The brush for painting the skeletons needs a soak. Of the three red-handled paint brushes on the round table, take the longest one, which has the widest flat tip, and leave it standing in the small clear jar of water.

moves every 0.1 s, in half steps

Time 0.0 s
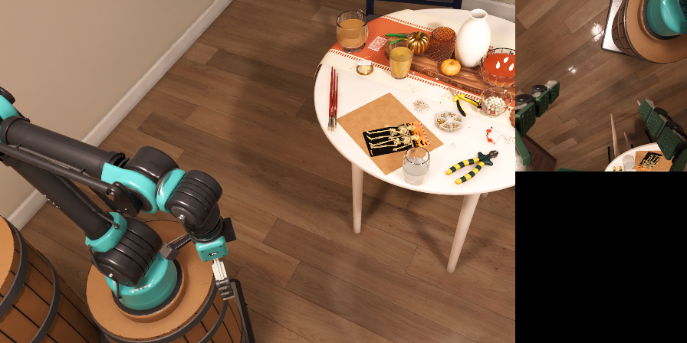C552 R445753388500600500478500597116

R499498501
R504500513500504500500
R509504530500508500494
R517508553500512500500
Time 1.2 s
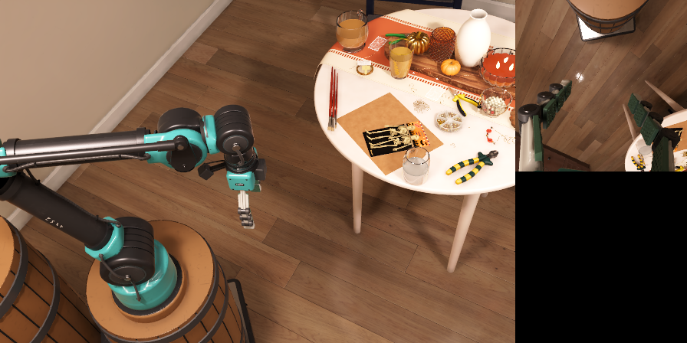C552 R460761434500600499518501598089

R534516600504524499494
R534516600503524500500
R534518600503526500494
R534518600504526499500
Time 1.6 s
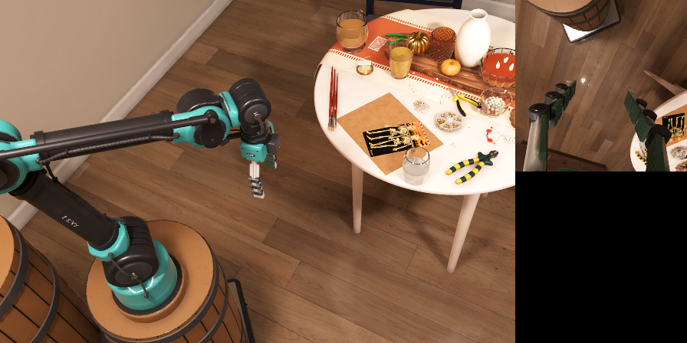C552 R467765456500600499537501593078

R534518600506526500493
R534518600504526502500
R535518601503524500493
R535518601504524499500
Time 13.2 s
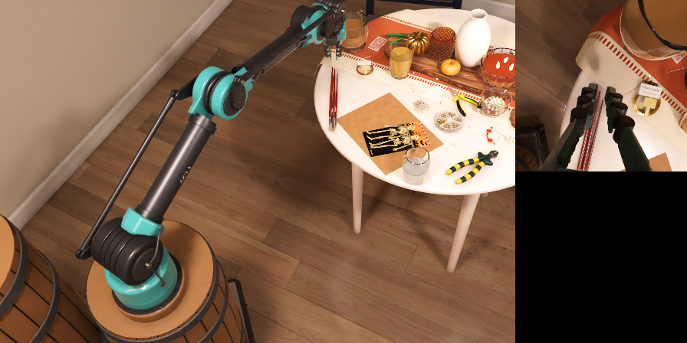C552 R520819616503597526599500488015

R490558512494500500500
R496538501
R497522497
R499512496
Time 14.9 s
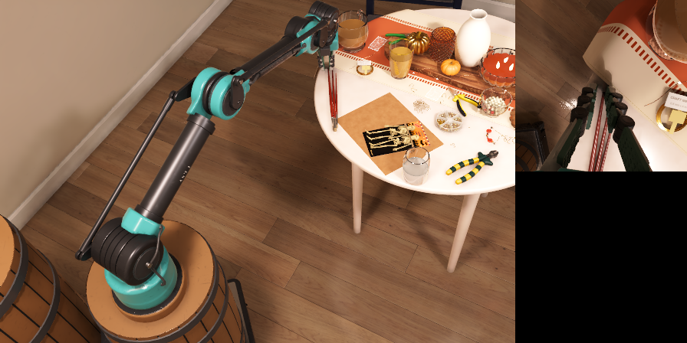C552 R514829615502598522600500492015

R493498460486496502500
R496498452482496501500
R494498450482498501500
R494498456482498501500
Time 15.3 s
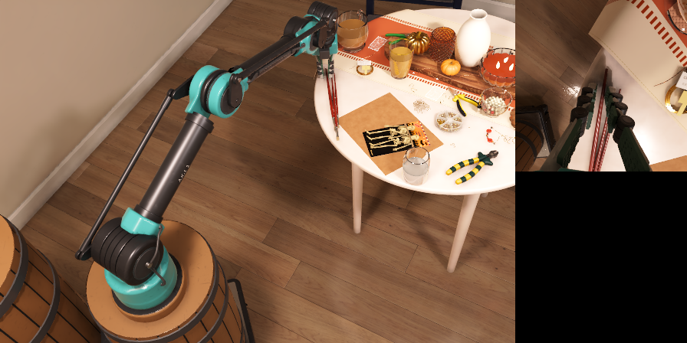C552 R513829606501600509600500494015

R495498466486498502500
R496498479490500501500
hold
R499498496
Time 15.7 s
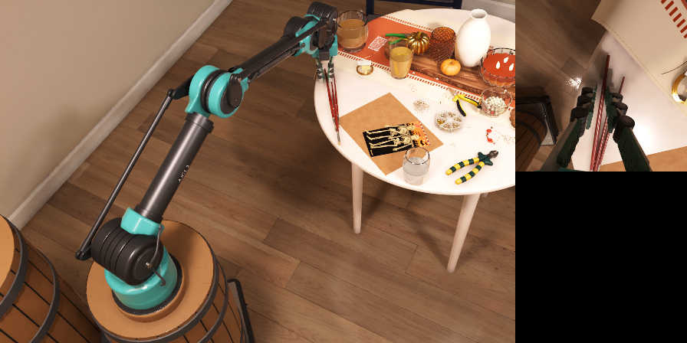C552 R512829602500600503600500494015

hold
hold
R500498500
R499496501500500500493
R499496501501500499493
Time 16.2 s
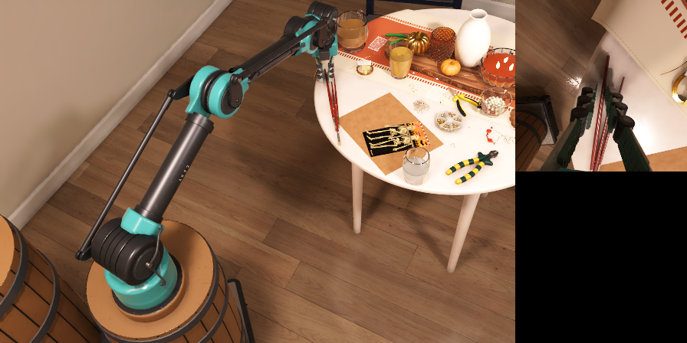C552 R512829602500600503600500494015

R500498500501500499485
hold
hold
hold
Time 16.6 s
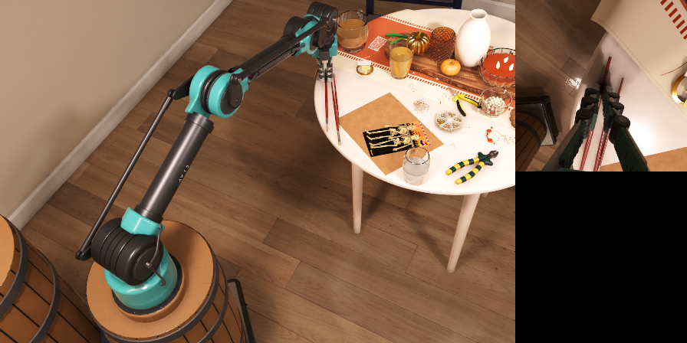C552 R513829603500600503600500494006

hold
hold
hold
hold
R500480497
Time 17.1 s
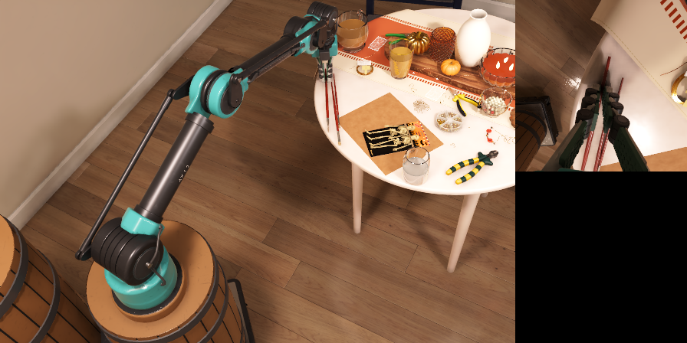C552 R513829603501600503600500494005

R502460493
R508440482504500502500
R516426471508500500500
R525416460513500499500
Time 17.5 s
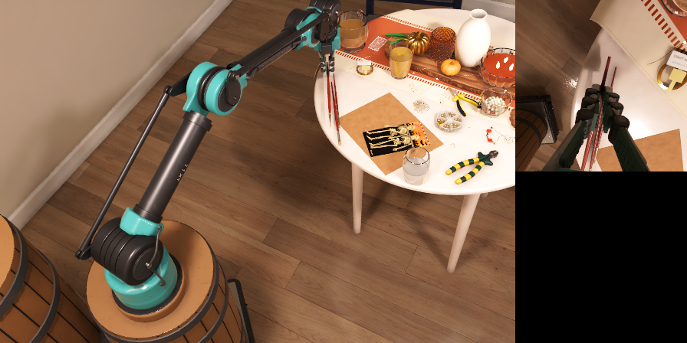C552 R515818599500600506600500494005

R530414453518500499500
R536414442521500499500
R537418437523500498500
R540422438526500498500
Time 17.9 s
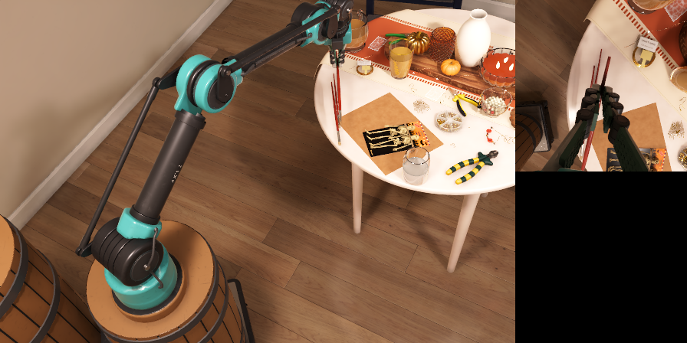C552 R523800588501598521600500495005

R543426435528500498500
R544428431528500498500
R544430431528500498500
R544432431528500498500
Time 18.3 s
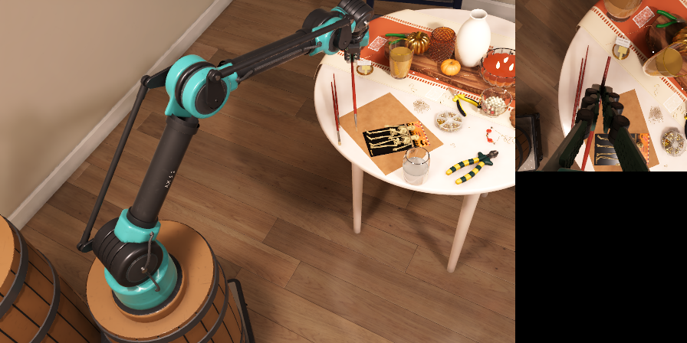C552 R533785573502591541600500495005

R545434428531500498500
R547436425531500498500
R547438425531500498500
R549440426531500498500
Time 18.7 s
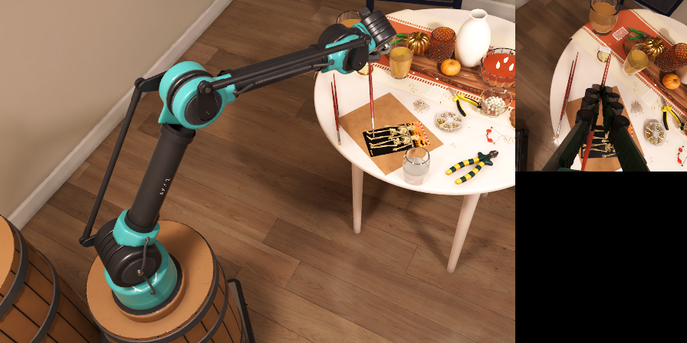C552 R543771558503579561600500495005

R549442424531500498500
R550446422531500498500
R549448421531500498500
R550452419528500498500
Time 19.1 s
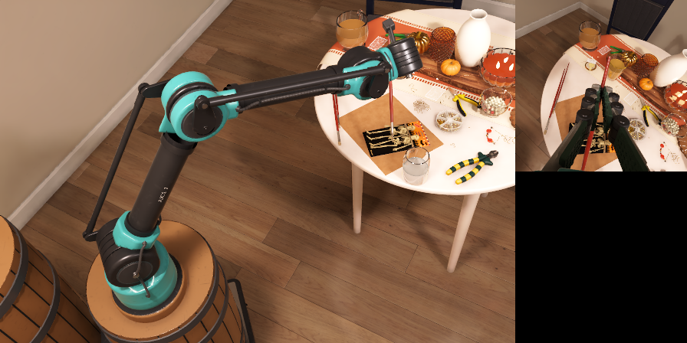C552 R555759541504563578600500495005

R552456421527500499500
R547466428524500499500
R541476436518500499500
R531486451510500499500
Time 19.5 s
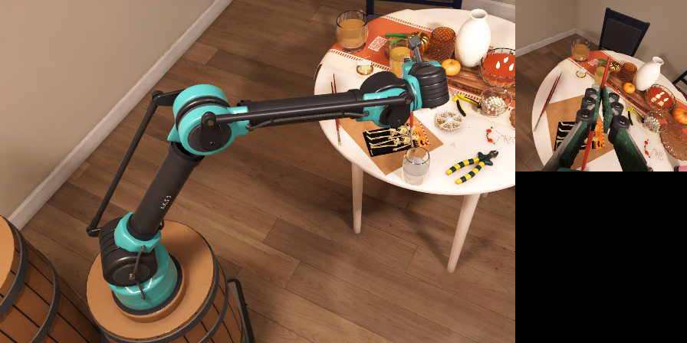C552 R566752525505548587600500494005

R521494467504500499500
R509498483
hold
R497496500500500500500
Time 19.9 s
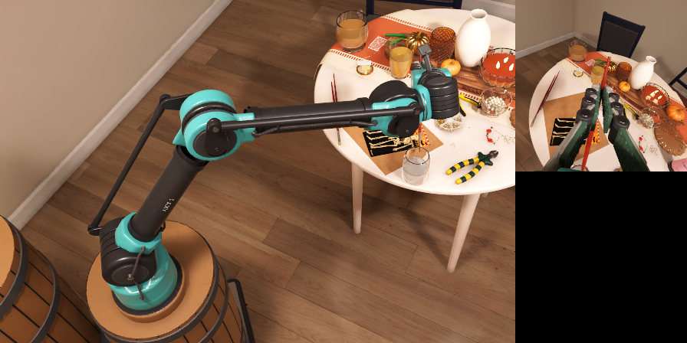C552 R569752520505547588600500494005

hold
R499500499
R497516494503500500500
R495534489506500500500
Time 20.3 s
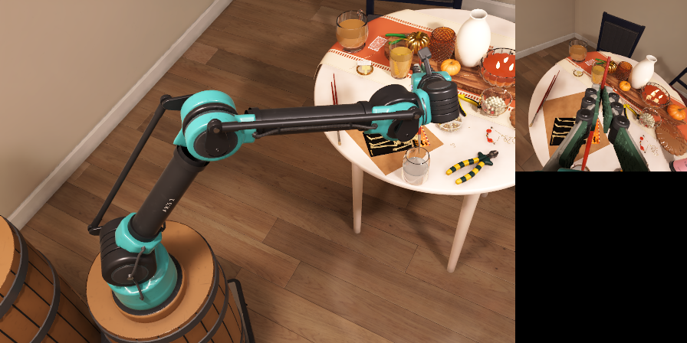C552 R569755519505545589600500494005

R495554483
R498570483
R498572483
R498566483
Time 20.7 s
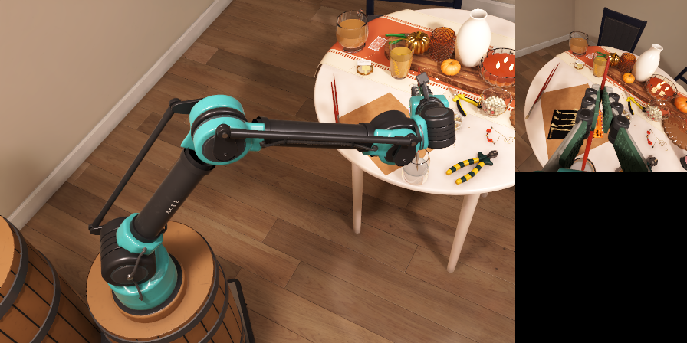C552 R568770515505543590600500494005

R496552487
R497538491
R497524494
R496514496
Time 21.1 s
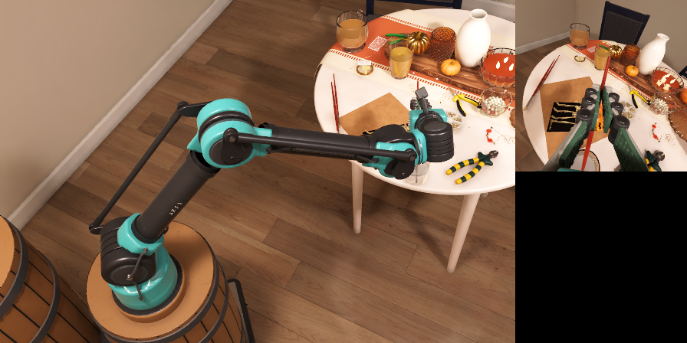C552 R568778513505544590600500494005

R497504497500500500500
hold
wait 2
R499498499500500500516
hold
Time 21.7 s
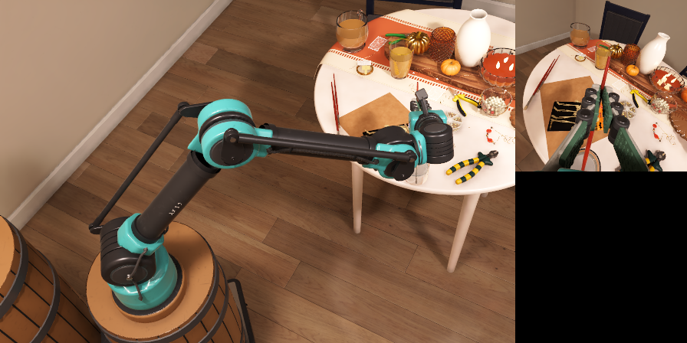C552 R568779513505544590600500494005

hold
hold
R499496501
hold
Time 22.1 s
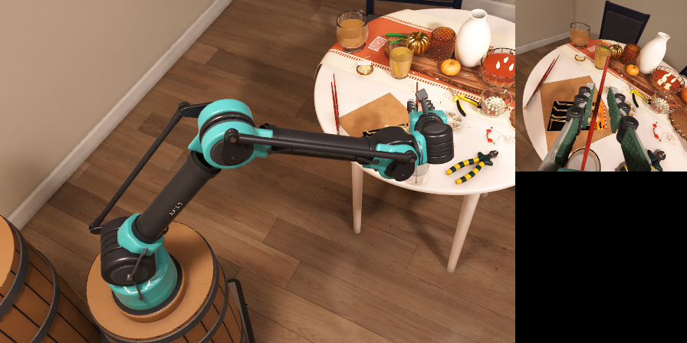C552 R568779513505544590600500494022

R497490494500500500508
R496482481
R495472466
R496464455
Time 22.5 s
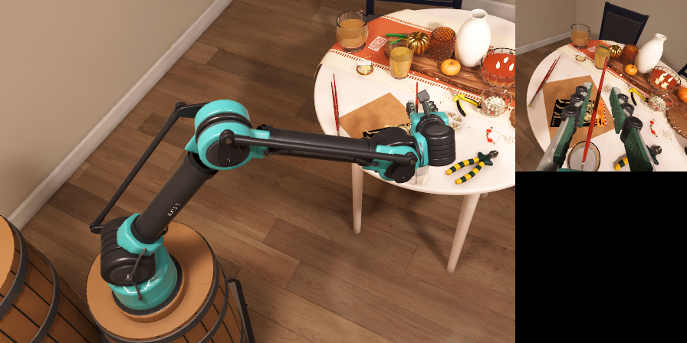C552 R568775508505544590600501494030

R496466455
R495472466
R495482480
R497490494
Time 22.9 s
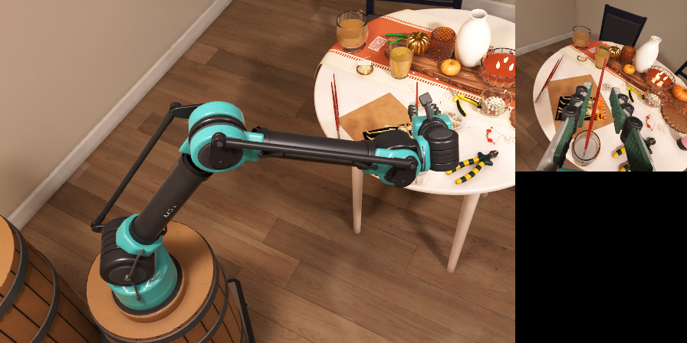C552 R567770501505544590600501494030

R499496499
hold
hold
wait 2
R497498503
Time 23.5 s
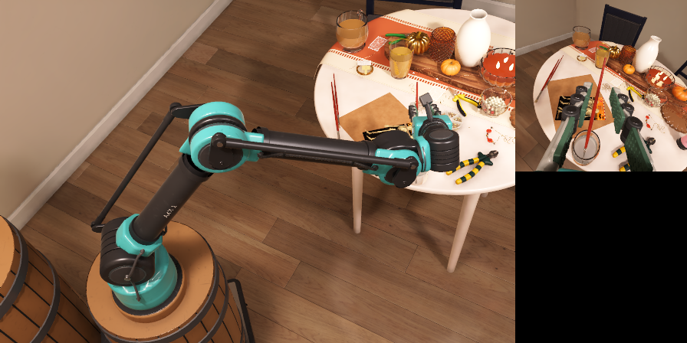C552 R567770501505544590600501494030

hold
hold
hold
R486498502494500500500
R472500502486500500497
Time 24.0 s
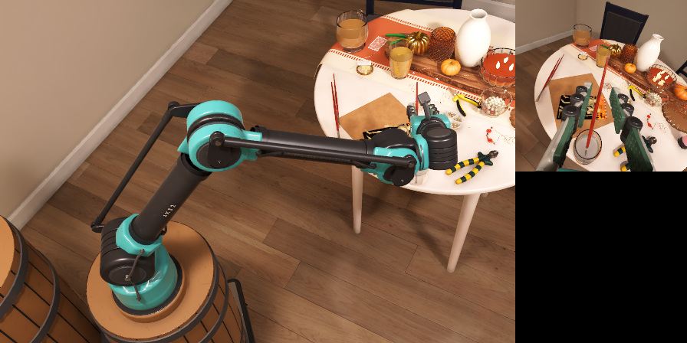C552 R566771502505547588600500494030

R457502507479498501500
R447504511472498502496
R440510515467498500500
R436514522465498500495
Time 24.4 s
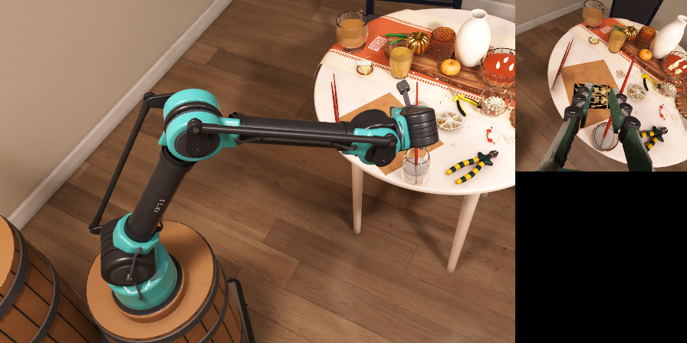C552 R554773504503564576600500496025

R435520531463498502500
R434524538463498502500
R434530543465498500500
R435536550465498500495
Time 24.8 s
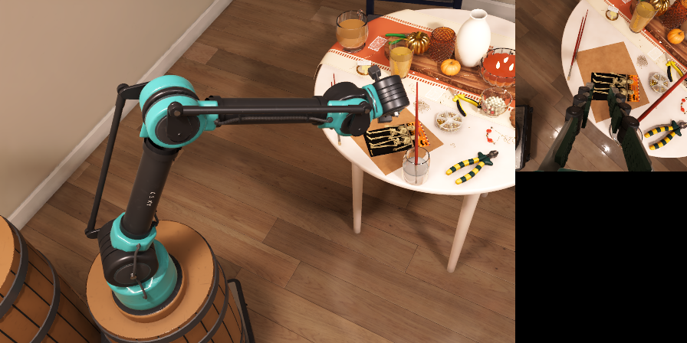C552 R540780513502583556600500497022

R439542555465498500500
R440548559465498500500
R443554559466500502500
R447560561469500502500
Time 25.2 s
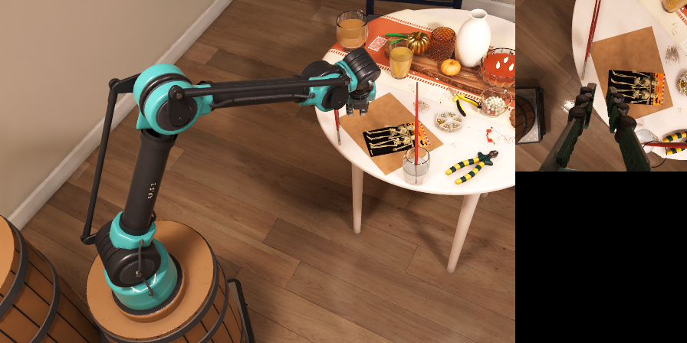C552 R527792526501594533600500498019

R453564558470498501500
R457570554473498501500
R466578549474498502500
R472582540476498501500
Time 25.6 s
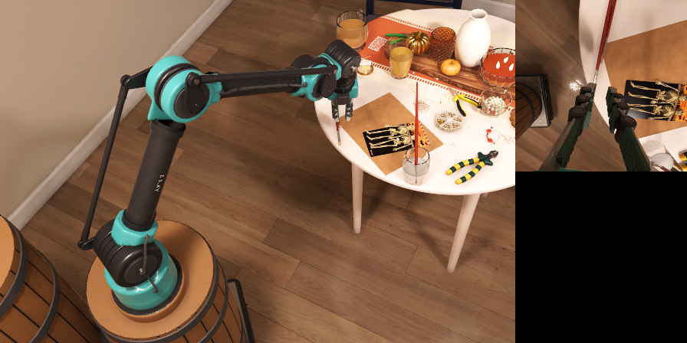C552 R519809538500599513600500499019

R479580531479498501500
R485572519482500501500
R493558510487500501500
R496542504493500501500
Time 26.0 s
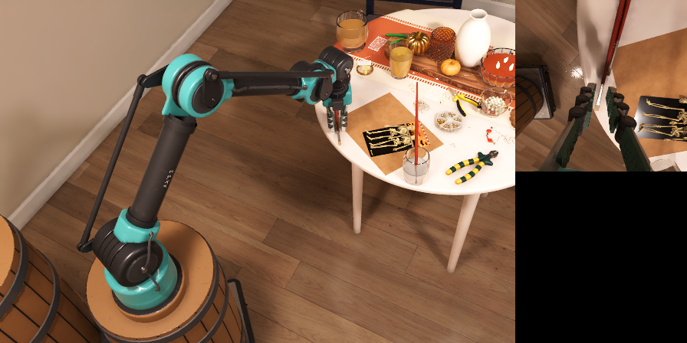C552 R517825542500600501600500500019

R499528499
R499518499
R499510499
R499504499
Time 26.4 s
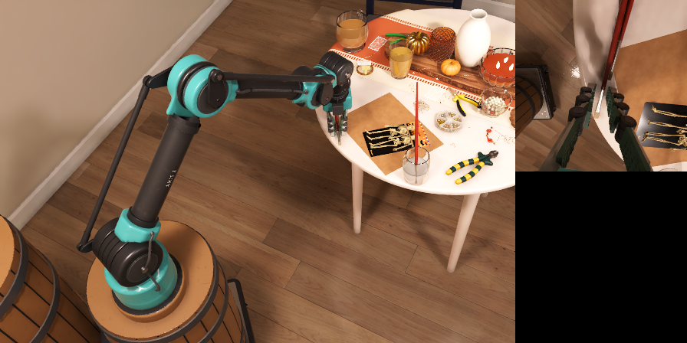C552 R516829542500600500600500499019

R499500499
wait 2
R499500499500500500491
R499500499500500500491
R499500499500500500491
hold
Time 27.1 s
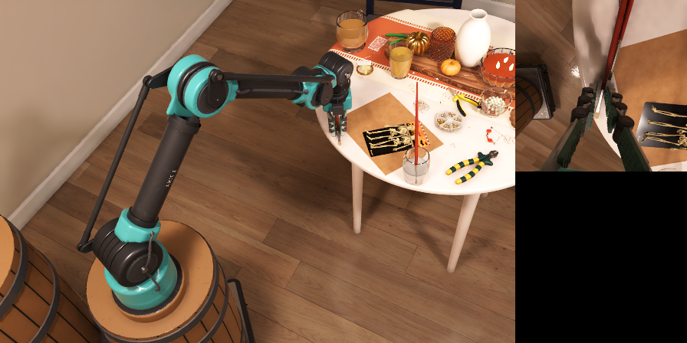C552 R517829542500600500600500499009

R499498499500500500486
R499498499
hold
hold
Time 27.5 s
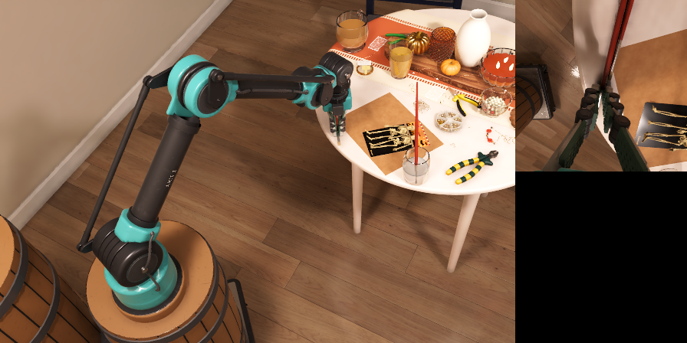C552 R517829542500600500600500499006

hold
hold
R497494500
R493488501
R487486510500502500500
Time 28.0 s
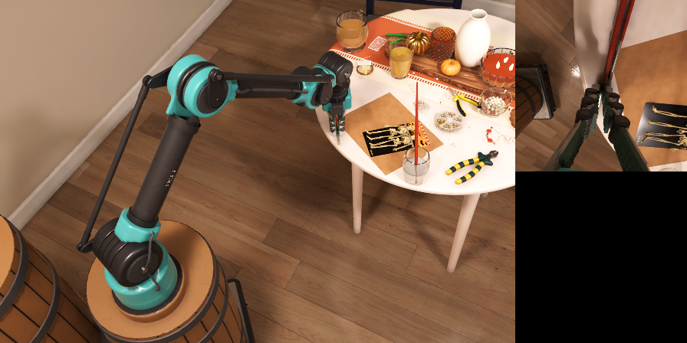C552 R516828542500600500600500499006

R480486522500506500500
R479490536500510500500
R483496549500510500500
R490502553500508500500
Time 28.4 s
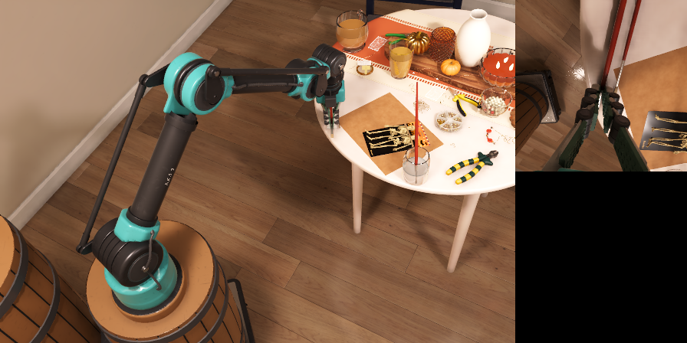C552 R512827550500600500600500493006

R497504547501506499500
R502504531
R499504517
R500502506
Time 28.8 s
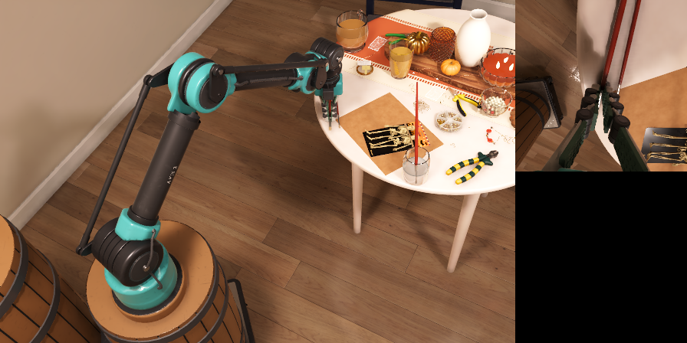C552 R512829558500600500600500491006

hold
R499496499
hold
hold
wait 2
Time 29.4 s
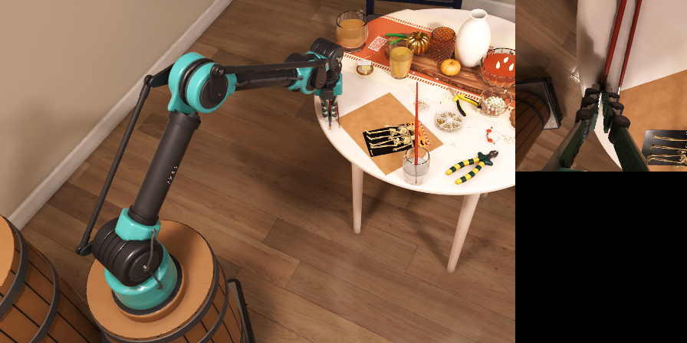C552 R512829558500600500600500491006

R500496494
R502496493
hold
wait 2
R499496499500500500510
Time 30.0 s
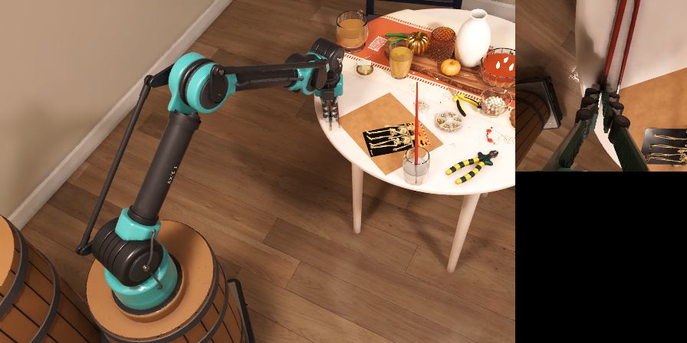C552 R512829557500600500600500491006

R499496499500500500507
hold
hold
hold
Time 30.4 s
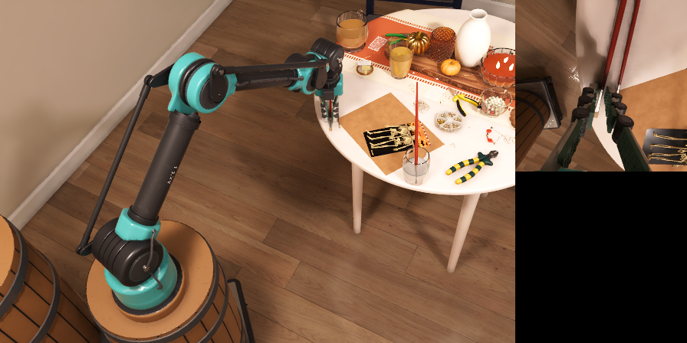C552 R512829557500600500600500491013

hold
R499488499
R499472499
R494450497500500500540
R483424494500500500540
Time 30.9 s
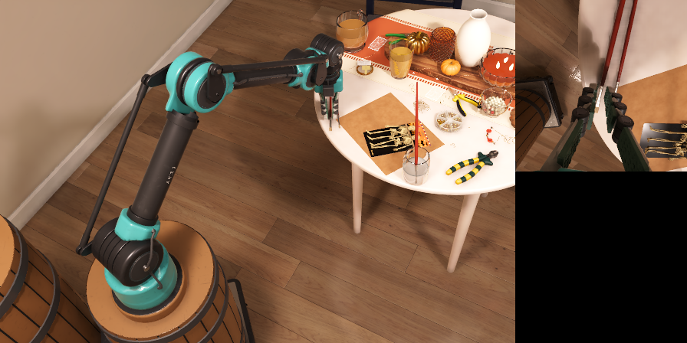C552 R512824557500600500600500491013

R473404492500500500540
R469396491500502500540
R472406491500502500540
R478426494500500500540
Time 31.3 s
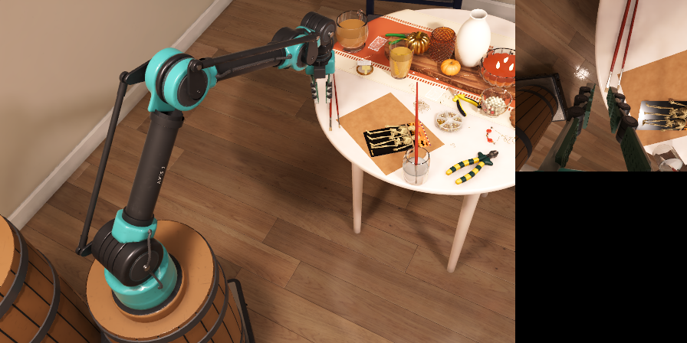C552 R506803556500600500599500490027

R485450495500500500540
R492476497501500501530
hold
hold
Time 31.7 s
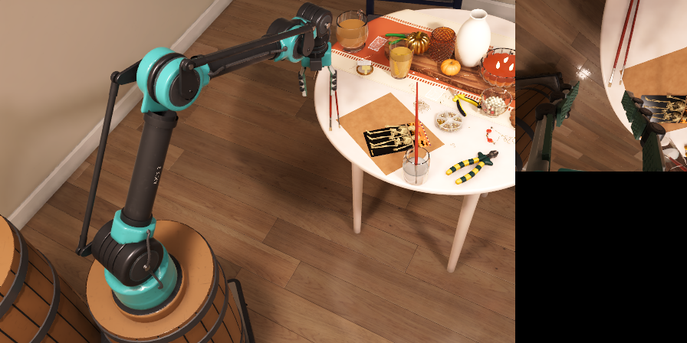C552 R504797555499600500599501490070

R499496499
hold
hold
hold
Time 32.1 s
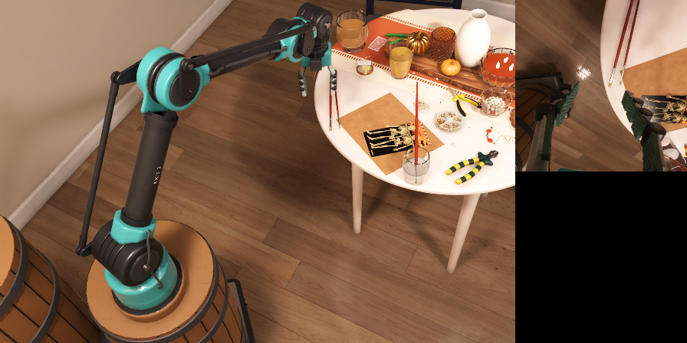C552 R504797556499600500599501490070

hold
hold
hold
hold
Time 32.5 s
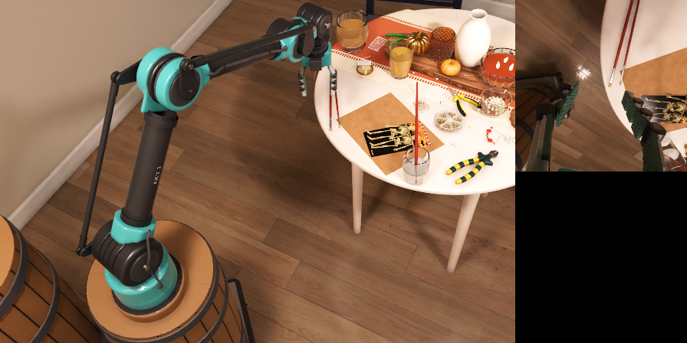C552 R504797556499600500599501490070

done
